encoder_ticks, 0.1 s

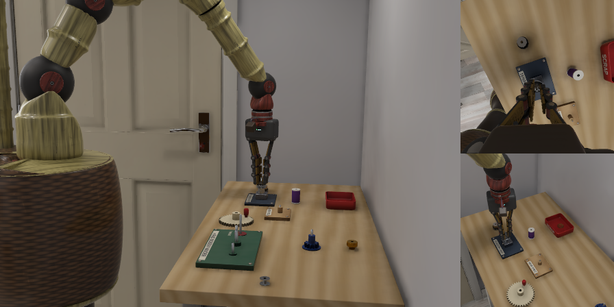R joints 9 30 29 83 0 38 -38, 643 -92 74, 1 0 -100, 50 -87 1, 11. Torso joints 296. Base. Camera -414 -1369 453, 58 79 -18, 81 -59 0
2146,2384,2377,2994,2048,2476,1612,11,296,0,0,2048

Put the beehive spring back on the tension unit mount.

2146,2385,2377,2994,2047,2476,1612,23,296,0,0,2048
